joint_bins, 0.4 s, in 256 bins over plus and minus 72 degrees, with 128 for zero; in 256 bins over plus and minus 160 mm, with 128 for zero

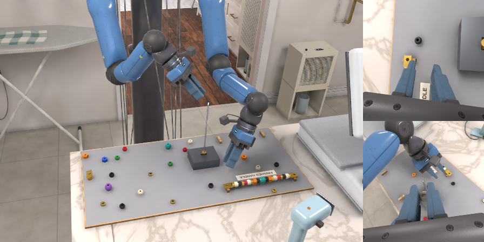R joints -24 14 125 24 -98 158, 491 68 295, 37 60 -71, 85 -53 0, 17. L joints 4 20 80 27 -87 77, 608 152 81, 24 -44 -87, -94 11 -32, 30. Torso joints 801. Base. Camera 1511 -282 921, -79 23 -57, 25 97 3

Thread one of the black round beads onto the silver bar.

128 128 128 128 128 128 32 127 137 106 142 138 147 81 128 128 128 128
